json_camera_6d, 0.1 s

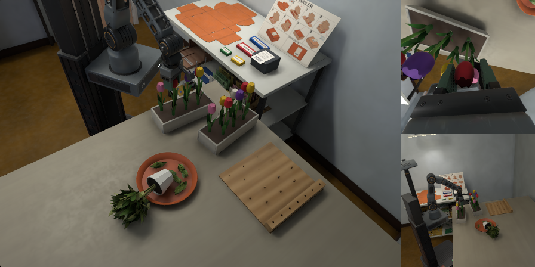R -119 -212 1210, -5 63 77, -48 66 -57, 47. Base. Camera 1058, 5 -64 -77
{"arm": {"position": [-0.119, -0.212, 1.210], "rotation": [0.876, 0.400, -0.270, -0.480, 0.665, -0.572], "gripper": 0.047}, "base": [0.000, 0.000, 0.000]}

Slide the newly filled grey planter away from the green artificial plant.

{"arm": {"position": [-0.119, -0.217, 1.204], "rotation": [0.876, 0.400, -0.270, -0.480, 0.665, -0.572], "gripper": 0.047}, "base": [0.000, 0.000, 0.000]}
